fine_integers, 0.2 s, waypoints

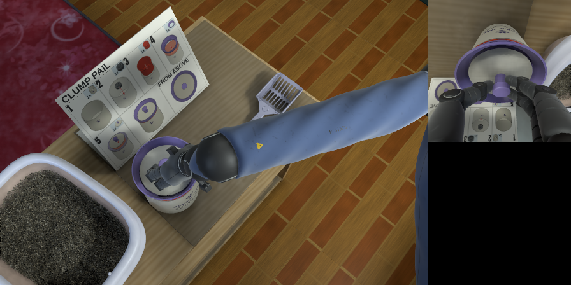R 798 -170 189, 47 10 -88, -10 99 6, 23, tips 0 -23 176, 15 19 177, -15 25 178. Base. Camera 444 -28 1173, 30 -26 -92, -65 -76 0
79784,-17040,18899,-1129,26451,1100,2256,0,-2287,17554,1517,1941,17665,-1517,2497,17770,0,0,0

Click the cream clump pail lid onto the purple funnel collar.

79821,-17007,17130,-1141,26488,1099,488,0,-332,16765,1517,506,17118,-1517,396,16967,3,6,3
